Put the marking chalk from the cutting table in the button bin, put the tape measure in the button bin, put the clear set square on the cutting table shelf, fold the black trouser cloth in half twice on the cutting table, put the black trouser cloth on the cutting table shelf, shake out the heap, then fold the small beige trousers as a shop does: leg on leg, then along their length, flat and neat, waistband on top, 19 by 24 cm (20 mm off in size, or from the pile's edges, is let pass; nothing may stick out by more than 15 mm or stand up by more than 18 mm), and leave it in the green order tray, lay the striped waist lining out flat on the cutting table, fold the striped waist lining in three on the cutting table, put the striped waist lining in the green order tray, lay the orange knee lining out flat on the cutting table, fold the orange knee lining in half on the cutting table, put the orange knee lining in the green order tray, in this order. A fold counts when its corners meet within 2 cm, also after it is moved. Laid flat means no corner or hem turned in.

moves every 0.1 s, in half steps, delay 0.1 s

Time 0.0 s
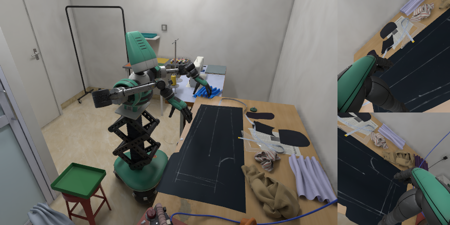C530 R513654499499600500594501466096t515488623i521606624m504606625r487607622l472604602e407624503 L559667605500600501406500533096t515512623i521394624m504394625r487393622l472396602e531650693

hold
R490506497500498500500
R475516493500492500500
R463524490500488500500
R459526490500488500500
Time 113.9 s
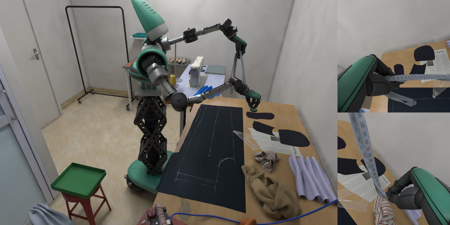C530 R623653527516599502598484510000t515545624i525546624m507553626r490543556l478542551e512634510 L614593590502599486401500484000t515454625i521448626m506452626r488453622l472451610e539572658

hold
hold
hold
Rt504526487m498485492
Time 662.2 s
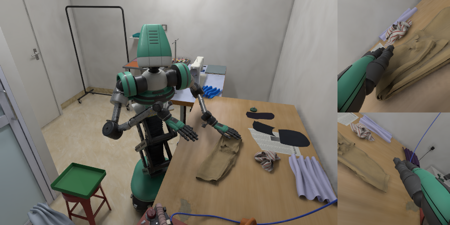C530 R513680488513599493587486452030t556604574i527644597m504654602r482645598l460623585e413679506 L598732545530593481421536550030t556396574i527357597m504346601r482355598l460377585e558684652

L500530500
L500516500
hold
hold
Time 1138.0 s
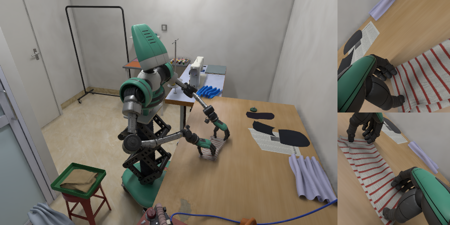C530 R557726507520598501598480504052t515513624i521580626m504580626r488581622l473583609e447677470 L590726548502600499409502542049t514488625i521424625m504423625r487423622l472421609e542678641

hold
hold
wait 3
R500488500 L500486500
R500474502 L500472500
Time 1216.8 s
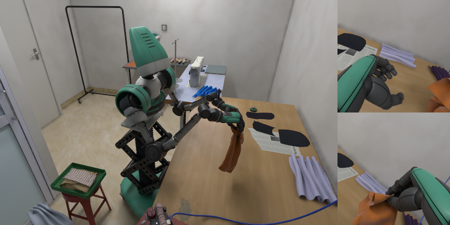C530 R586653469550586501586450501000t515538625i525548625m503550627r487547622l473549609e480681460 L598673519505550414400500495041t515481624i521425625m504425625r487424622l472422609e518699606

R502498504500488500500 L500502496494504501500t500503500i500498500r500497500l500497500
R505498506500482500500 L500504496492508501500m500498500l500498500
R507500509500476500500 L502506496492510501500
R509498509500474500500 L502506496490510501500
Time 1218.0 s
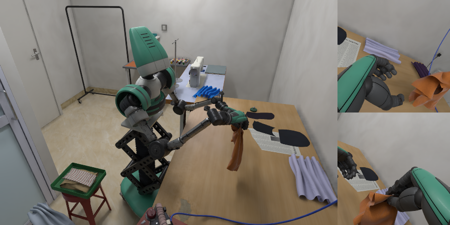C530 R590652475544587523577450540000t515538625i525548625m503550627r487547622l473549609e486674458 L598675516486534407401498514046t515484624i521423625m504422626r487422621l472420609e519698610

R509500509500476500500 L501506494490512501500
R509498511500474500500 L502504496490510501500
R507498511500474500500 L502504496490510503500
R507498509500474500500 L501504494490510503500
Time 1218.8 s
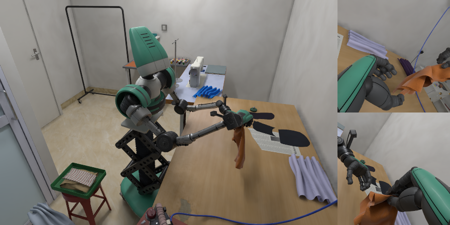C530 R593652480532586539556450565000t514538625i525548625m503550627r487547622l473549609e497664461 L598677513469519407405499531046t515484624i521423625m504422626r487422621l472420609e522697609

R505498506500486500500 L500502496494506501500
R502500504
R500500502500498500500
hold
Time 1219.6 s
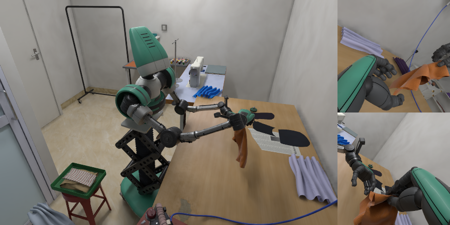C530 R595652481528587542549450571000t514539625i525548625m503550627r487547622l473549609e500659462 L598677512465515407406500535046t515484624i521423625m504422626r487422621l472420609e522697607

hold
hold
hold
hold
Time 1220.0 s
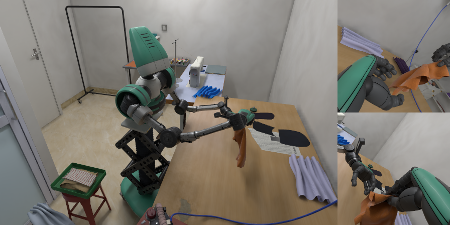C530 R595652481528587542549450571000t514539625i525548625m503550627r487547622l473549609e500659462 L598677512465515407406500535046t515484624i521423625m504422626r487422621l472420609e522697607

hold
hold
hold
hold
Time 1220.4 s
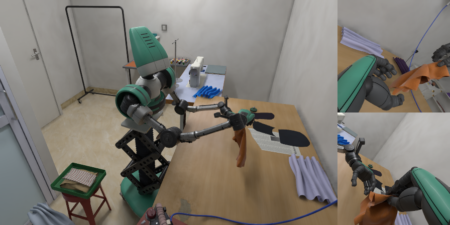C530 R595652481528587542549450571000t514539625i525548625m503550627r487547622l473549609e500659462 L598677512465515407406500535046t515484624i521423625m504422626r487422621l472420609e522697607

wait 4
L500500498t500499500m500501500
L499502490t500494500i500504500m500505500r500505500l500504500
L498502478
L496502462i500504500m500505500r500505500l500504500e511494493
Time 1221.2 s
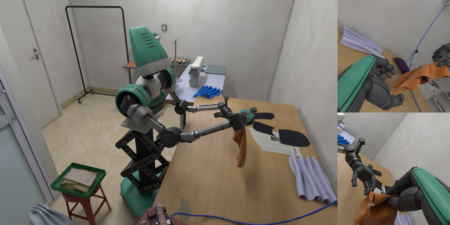C530 R595652481528587542549450571000t514539625i525548625m503550627r487547622l473549609e500659462 L598677511465515407406500535044t515483624i521423625m504424626r487422622l472421609e522697607

L493504452t500497500i500501500m500501500r500503500l500503500e518490496
L489504451t501489498i500505499m500503499e513492491
L485502451t500499500i500501500m500501500e511494489
L488500459498500500500t500493498i500504499m500503499e511494493
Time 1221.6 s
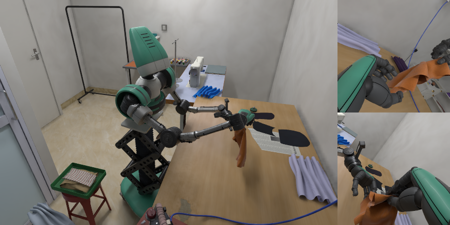C530 R595652481528587542549450571000t514539625i525548625m503550627r487547622l473549609e500659462 L596678502465515407406500535033t515476624i521428625m504428625r487428622l472425609e525695605

L491500473t499505501i500499501m500499500e510494497
L497498486500500500500m500499500e506496499
L498500496
hold
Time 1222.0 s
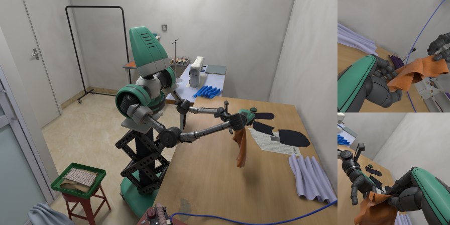C530 R595652481528587542549450571000t514539625i525548625m503550627r487547622l473549609e500659462 L594678496465514407407500535031t515475624i521429625m504429625r487428622l472426609e527694604

hold
Lt501497500i500503500m500502500r500503500l500503500
L500498500t501495500i500506500m500505500r500505500l500505500
L502498500r500505500
Lt500496500i500506500m500505500r500505500l501505500
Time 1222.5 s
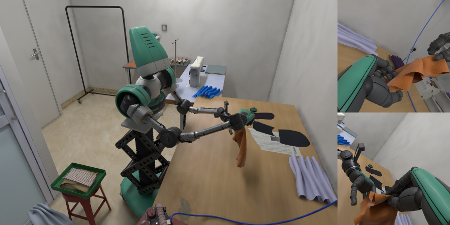C530 R595652481528587542549450571000t514539625i525548625m503550627r487547622l473549609e500659462 L594679496465514407406500535029t515475624i521431626m504430625r487430622l472428609e527694604

Lt500496500i500506500m500505500r500505500l501505500
Lt500496500i500506500m500505500r500505500l500506500
Lt500496500i500506500m500505500r500505500l500505500
Lt500496500i500506500m500505500r500505500l500505500
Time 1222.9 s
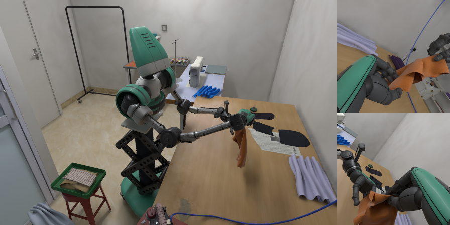C530 R595652481528587542549450571000t514539625i525548625m503550627r487547622l473549609e500659462 L595678496465514407406500535017t515470624i521439626m504437625r487437622l473435609e527694604

Lt500496500i500506500m500505500r500505500l500506500
Lt500496500i500506500m500505500r500505500l500506500
Lt499496500i500507499m500505500r500505500l500506500
Lt499496500i500507499m500505500r500505500l500506500
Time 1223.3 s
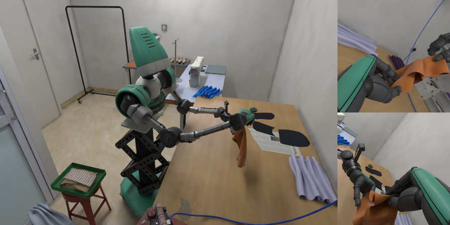C530 R595652481528587542549450571000t514539625i525548625m503550627r487547622l473549609e500659462 L595678496465514407406500535006t516465624i521445626m504443625r487443622l472442609e527694604

Lt500496500i500506499m500505500r500505500l500506500
Lt500495500m500505500r500505500l500506500
Lt500494500m500505500r500505500
Lt500492499m500505500r500504500
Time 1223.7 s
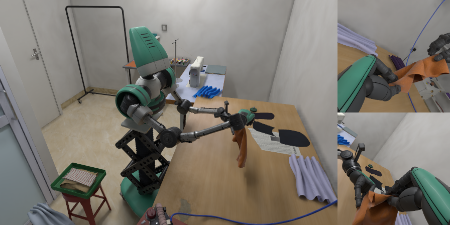C530 R595652481528587542549450571000t514539625i525548625m503550627r487547622l473549609e500659462 L595678496465514407406500535000t515463625i521451625m504449625r487449622l472449610e527694604

Lt501493499m500501500
Lt502484495i499508497m501504498
Lt503473489i498513494m501507496
Lt504467484i497517492m501509495
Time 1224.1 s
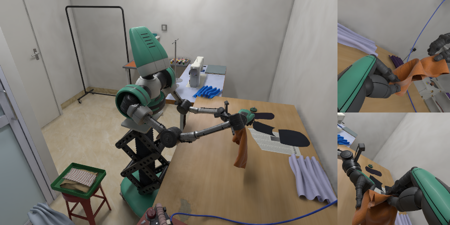C530 R595652481528587542549450571000t514539625i525548625m503550627r487547622l473549609e500659462 L595678496465514407406500535000t514462626i521451625m504451626r487453622l472451610e527694604

hold
hold
hold
L502498498t504471486
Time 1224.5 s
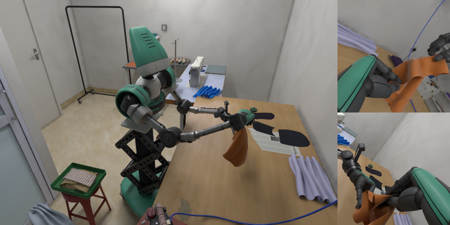C530 R595652481528587542549450571000t514539625i525548625m503550627r487547622l473549609e500659462 L595678496465514407406500535000t515458625i523450626m504451626r487453622l472451610e527694604

hold
hold
hold
L500498500
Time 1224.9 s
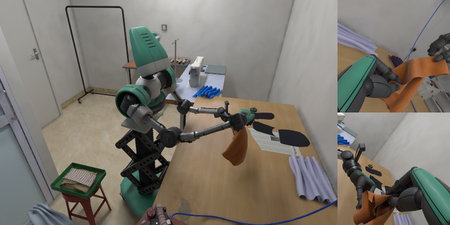C530 R595652481528587542549450571000t514539625i525548625m503550627r487547622l473549609e500659462 L595678495465514407407500535000t515458625i523450625m504451626r487453622l472451610e527694603

L502498500
hold
hold
L500498498
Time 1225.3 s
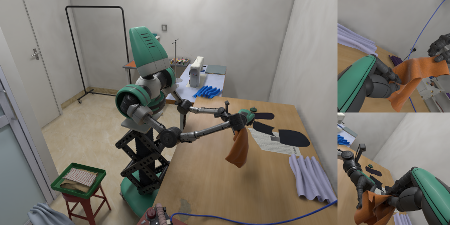C530 R595652481528587542549450571000t514539625i525548625m503550627r487547622l473549609e500659462 L595678495465514407406500535000t515458625i523450625m504451626r487453622l472451610e527694603

hold
hold
hold
hold
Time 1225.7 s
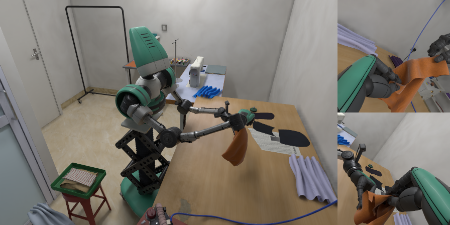C530 R595652481528587542549450571000t514539625i525548625m503550627r487547622l473549609e500659462 L595678495465514407406500535000t515458625i523450625m504451626r487453622l472451610e527694603

hold
hold
hold
hold
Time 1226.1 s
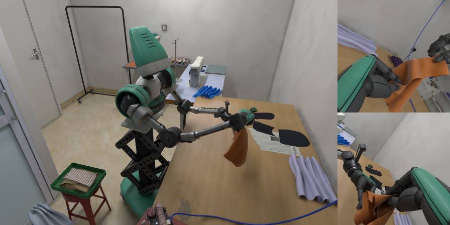C530 R595652481528587542549450571000t514539625i525548625m503550627r487547622l473549609e500659462 L595678495465514407406500535000t515458625i523450625m504451626r487453622l472451610e527694603

R498496498500504500500 L501490506506500497500
R496492498500510500500 L501480510512498497500
R492488497500516500500 L501470514519496494500
R491488495498522500500 L500464516525496493500
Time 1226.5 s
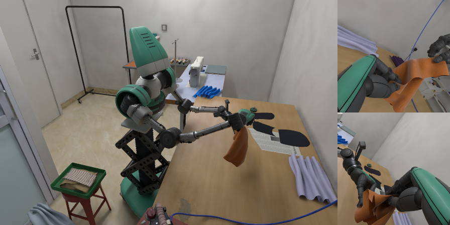C530 R594652481529587541550450570000t514539625i525548625m503550627r487547622l473549609e500660462 L596677496465517408406500535000t515458625i523450625m504451626r487453622l472451610e529693604

R491486493498524500500 L502456518527496491500
R491486495500522502500 L502454516527494491500
R491486495500522502500 L501454514527494491500
R493486495498524500500 L501454510529496491500
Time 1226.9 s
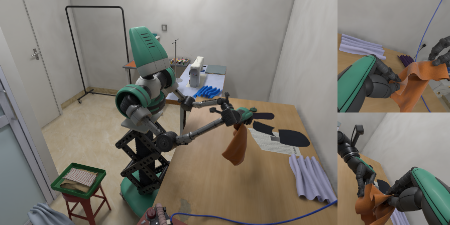C530 R593649480535587535562451561000t514539625i525548625m503550627r487547622l473549609e495665459 L596669500471538412405499531000t515458625i523450626m504451626r487453622l472451610e535688607

R493488495498524500500 L501452508529496491500
R491486495500522502500 L501450506527496491500
R491486495500522502500 L500450502527496493500
R493486495498524500500 L500452500527494493500
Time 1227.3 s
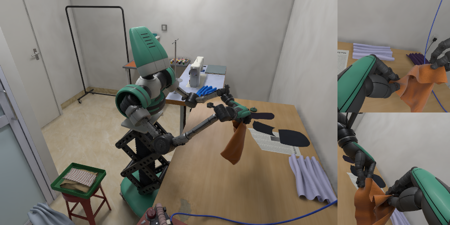C530 R592646478539588528572452550000t514539625i525548625m503550627r487547622l473549609e492667458 L597660502477557421404500527000t515458625i523450626m504451626r487453622l472451610e543680606

R493488495498520500500 L498460500523496494500
R496492496500512500500 L498470500515498494500
R498496500500506500500 L500484500508498497500
hold
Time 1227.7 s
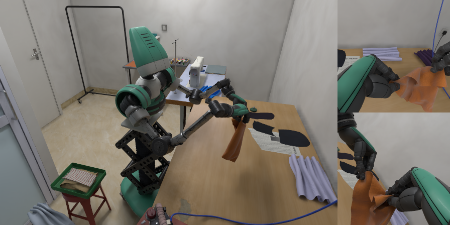C530 R590644477542588521578453540000t514539625i525548625m503550627r487547622l473549609e490668456 L597652503482569430403500524000t515458625i523450626m504452626r487453622l472451610e549671602

R500500500
L498500500
hold
hold
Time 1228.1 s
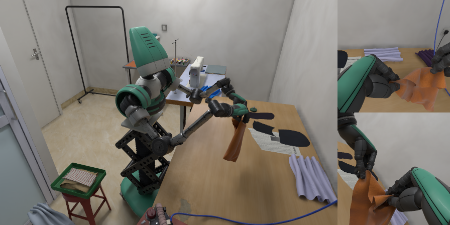C530 R591644477543588521579453539000t514539625i525548625m503550627r487547622l473549609e489668456 L597651503484571431403500523000t515458625i523450626m504452626r487453622l472451610e549671602

hold
hold
hold
L498498500
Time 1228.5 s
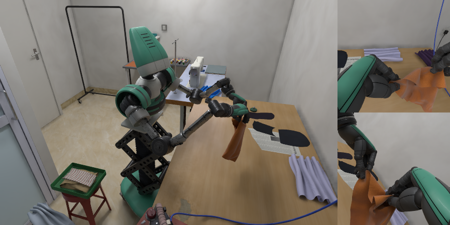C530 R590644477543588521579453539000t514539625i525548625m503550627r487547622l473549609e489668456 L597651503483571431403500524000t515458625i523450626m504452626r487453622l472451610e549671602

hold
hold
hold
hold
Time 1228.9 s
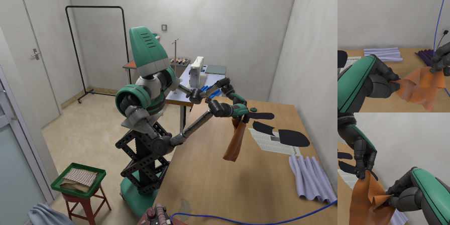C530 R590644477543588521579453539000t514539625i525548625m503550627r487547622l473549609e489668456 L597651503483571431403500524000t515458625i523450626m504452626r487453622l472451610e549671602

hold
hold
R498496500t503521492i496491496m501495496r500503501l499503500
R498494498t501503497i497505500m500509499r500511501l496513501
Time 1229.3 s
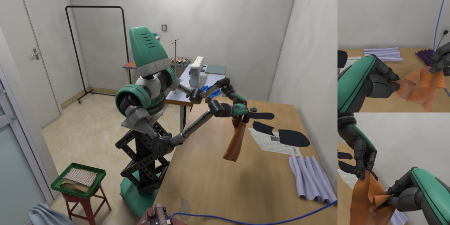C530 R590644477543588521579453539000t514539625i525548625m503550627r487547622l473549609e490668456 L597651503483571431403500524000t515458625i523450626m504452626r487453622l472451610e549671602

R500492498t501484499i498522501m501522499r499523502l498525501
R500492498t501477500i498524500m501524500r500522500l500524500
R498492498t501477501i499521500m501518500r501514499l502514499
R498492498t500489500i499511499r501508498l502508499
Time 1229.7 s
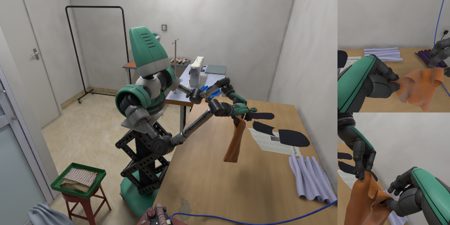C530 R590643477543588521579453539024t515528624i522565626m504568626r486567623l470570611e490668456 L597651503483571431403500524000t515458625i523450626m504452626r487453622l472451610e549671602

R500492498r500506499
R500492498r500505500
hold
hold
